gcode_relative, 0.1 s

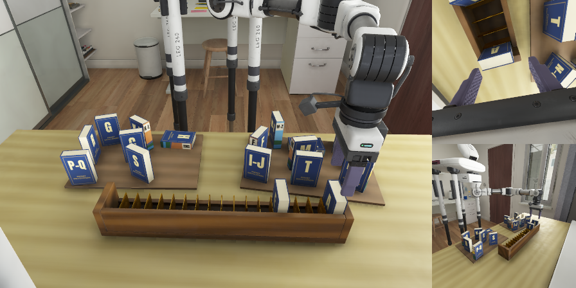R 872 31 879, 1 0 -100, -92 38 -1, 76. Base. Camera 1212 -307 1259, -78 21 -59, 27 96 -2

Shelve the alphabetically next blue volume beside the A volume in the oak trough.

G91 G1 X-16.7 Y20.1 Z-0.2 A-0.3 B0.4 C-6.4 S75.8
